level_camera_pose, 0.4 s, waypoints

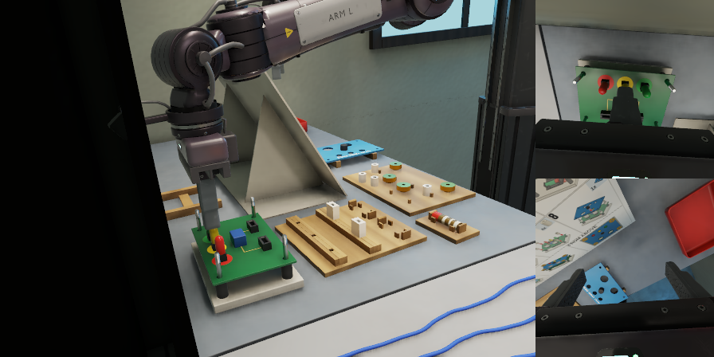R 18 110 1056, 0 100 0, 10 0 99, 110. L -98 234 481, 0 100 -1, -34 1 94, 0. Base. Camera 322, -3 36 93, 100 9 0
R504527514500600500510500599110 L475559370500600499466501594000 B500500500

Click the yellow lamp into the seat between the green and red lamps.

R504528513500600500510500599110 L481553374500600500491500600024
